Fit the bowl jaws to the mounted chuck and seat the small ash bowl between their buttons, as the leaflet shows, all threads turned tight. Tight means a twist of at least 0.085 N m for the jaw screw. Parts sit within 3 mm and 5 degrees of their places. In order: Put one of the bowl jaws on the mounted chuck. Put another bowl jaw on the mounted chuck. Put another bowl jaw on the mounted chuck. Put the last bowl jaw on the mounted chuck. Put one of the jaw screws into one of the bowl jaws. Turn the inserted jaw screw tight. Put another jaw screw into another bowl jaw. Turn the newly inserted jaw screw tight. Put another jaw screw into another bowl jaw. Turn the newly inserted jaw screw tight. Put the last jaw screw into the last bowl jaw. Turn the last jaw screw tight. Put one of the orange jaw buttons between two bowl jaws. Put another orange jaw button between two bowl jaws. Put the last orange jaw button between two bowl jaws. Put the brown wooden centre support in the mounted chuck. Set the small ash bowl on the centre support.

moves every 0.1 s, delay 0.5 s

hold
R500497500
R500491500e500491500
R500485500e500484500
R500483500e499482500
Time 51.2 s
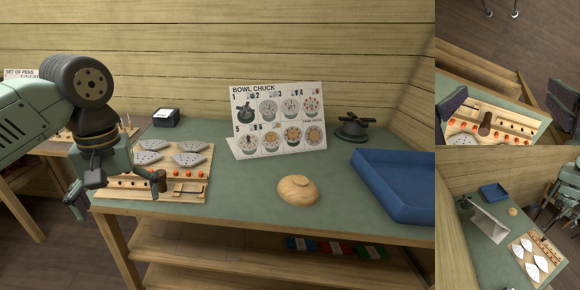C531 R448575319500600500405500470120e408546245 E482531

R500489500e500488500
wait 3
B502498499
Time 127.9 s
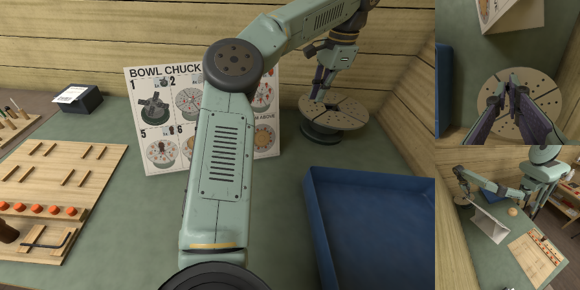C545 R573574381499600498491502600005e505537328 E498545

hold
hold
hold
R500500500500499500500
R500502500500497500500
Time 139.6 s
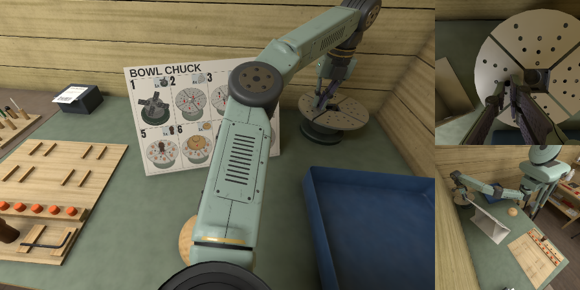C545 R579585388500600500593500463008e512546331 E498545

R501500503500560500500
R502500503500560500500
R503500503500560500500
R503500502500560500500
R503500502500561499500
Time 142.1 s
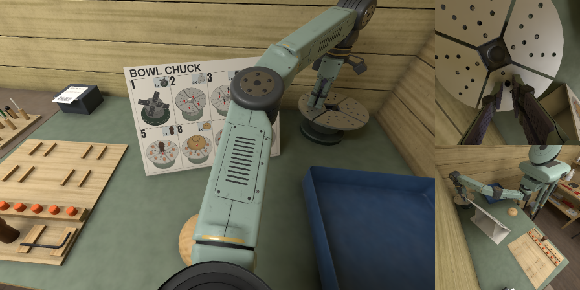C545 R578585390500600500458500409016e514548331 E498545

R502500498500440500500
R503500499500440500500
R503500500500440500500
R503500500500441500500
R503500500500441500500
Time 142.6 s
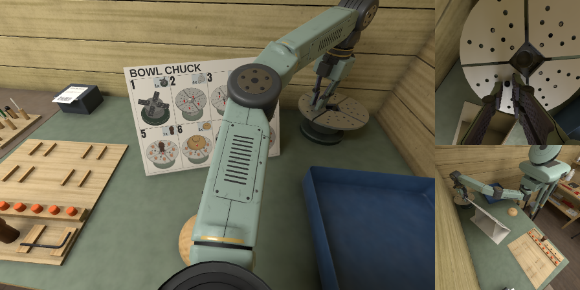C545 R578585389500600500563500422016e512547331 E498545

R503500501500440500500
R503500502500439500500
R502500503500440500500
R501500503500441500500
R500499503500441500500
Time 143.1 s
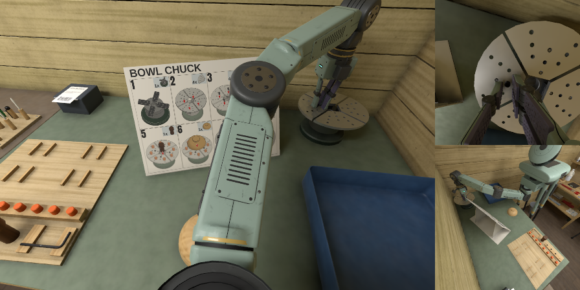C545 R580585388500600500597500523016e514545330 E498545

R500499503500445500500
R500500502500465500500
R500501500500488500500
hold
R500500500
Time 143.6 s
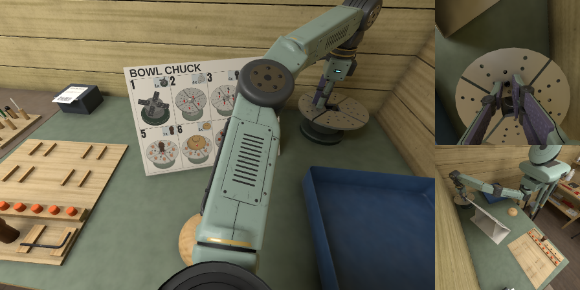C545 R581585389500600500522500598016e516544329 E498545

R500499501500500500484
hold
R500500500500505501500
R500501498500525501500
R500501498500547500500
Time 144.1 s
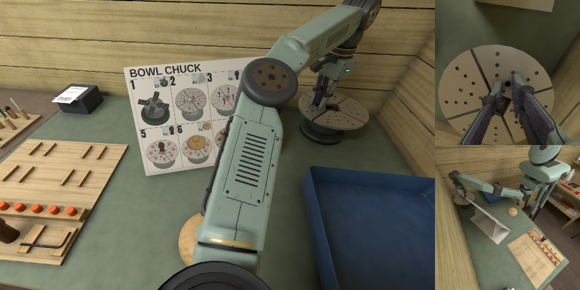C545 R581585390500600500469500595016e517544329 E498545

R499501497500557500500
R498501497500560500500
R498501498499559500500
R497500498499560500500
R497500499500559500500
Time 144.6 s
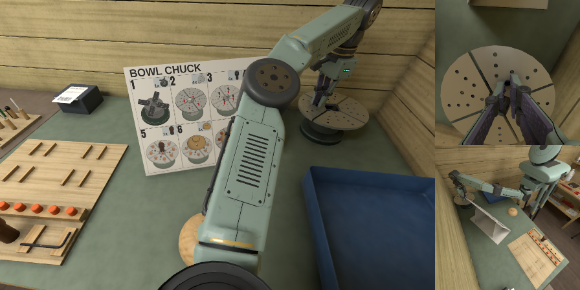C545 R581585390499600500484500599008e518544329 E498545

R497500500500559500500
R497500501500560500500
R497500501500560500500
R497500502500559500500
R497500503500560500500
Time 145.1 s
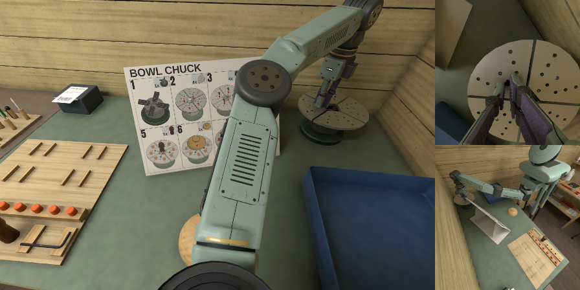C545 R580585388500600500581500559008e515545330 E498545

R498500503500559499500
R499500504500559499500
R499500504500560500500
R500500504500560500500
R501500504500560500500
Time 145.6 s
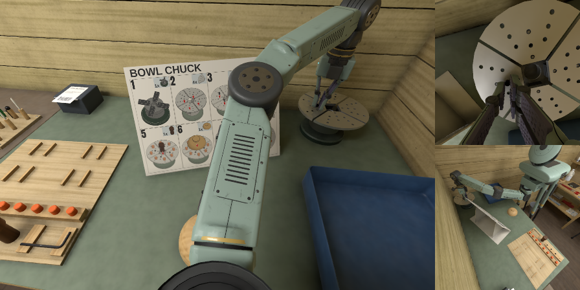C545 R578585388499600500588501453008e513546331 E498545

R502500503500559500500
R502500503500560500500
R503500502500561499500
R503500502500560499500
R503500501500559500500
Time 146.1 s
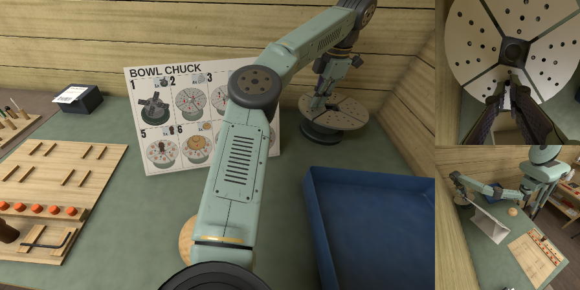C545 R577585390500600500497500400008e513548331 E498545

R503500500500559500500
R503500500500557500500
R502500499500536500500
R501500500500513500510
R500500500500502500508
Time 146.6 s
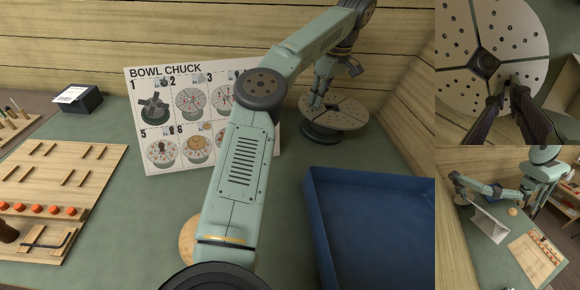C545 R579585391500600500409500459008e516549331 E498545

R499500500500496500500
R498500500500475500500
R497500500500452500500
R497500500500442500500
R497500499500441500500
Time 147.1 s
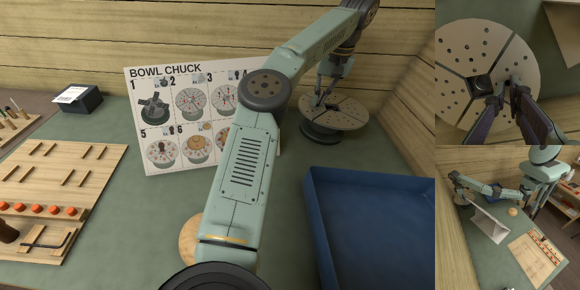C545 R580585391499600500406499533009e518549330 E498545

R498500498500442500500
R498500498500440500500
R498500498501440500500
R499500497501441500500
R499500497500440500500
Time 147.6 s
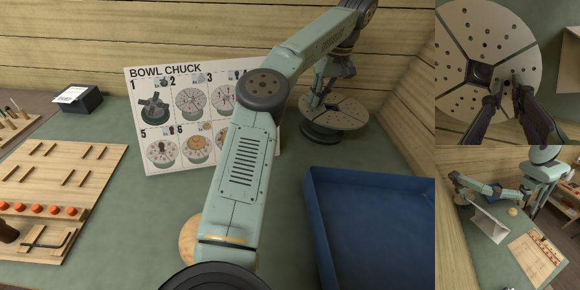C545 R579585391499600500403499475016e517549331 E498545

R500500497500440500500
R501500497500440500500
R502500497500440500500
R502500498500441500500
R502500498500441500500
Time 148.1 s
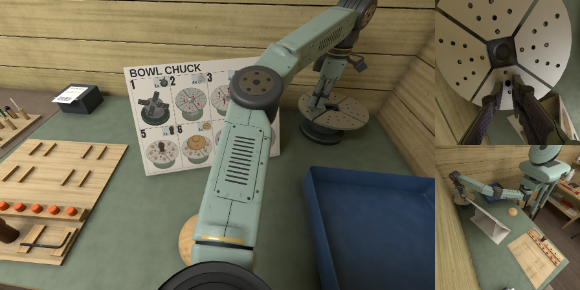C545 R578585390499600500479500402016e513548331 E498545

R503500499500441500500
R503500499501440500500
R503500500501441500500
R503500501500441500500
R503501502500440500500
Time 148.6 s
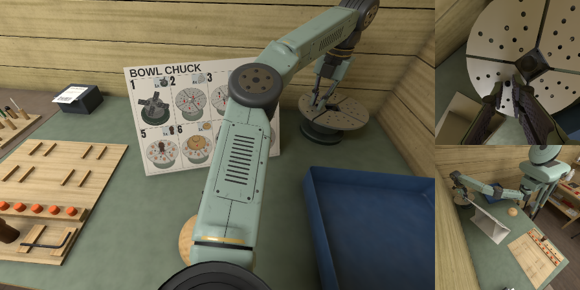C545 R578585389499600500579500439016e513546331 E498545

R503501502500440500500
R502500502500441500500
R501499503500441500500
R500500503500440500500
R500500503500443500500
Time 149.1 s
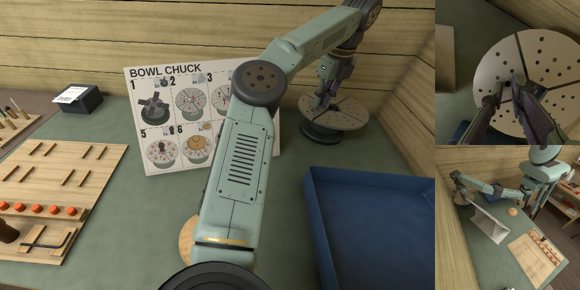C545 R580585388500600500590500544016e514545330 E498545

R500500502500465500500
R500500501500487500500
hold
hold
R500500499501501500484
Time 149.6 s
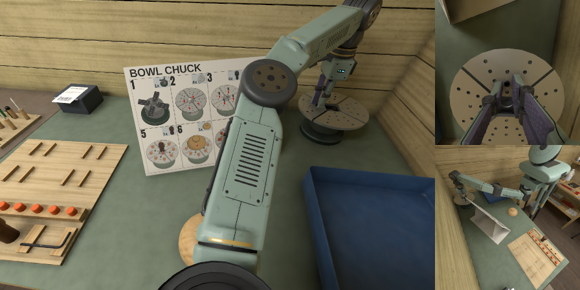C545 R581586390500600500500500600016e517544329 E498545

R500500499501505500500
R500500498500525500500
R500500498499547500500
R499500497500558500500
R499500497500559500500
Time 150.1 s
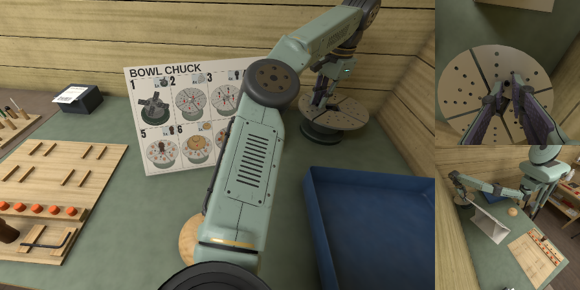C545 R581586390500600500469500595016e518544329 E498545

R498500497500559500500
R498500498500560500500
R497500499500559500500
R497500499500559500500
R497500500500560500500
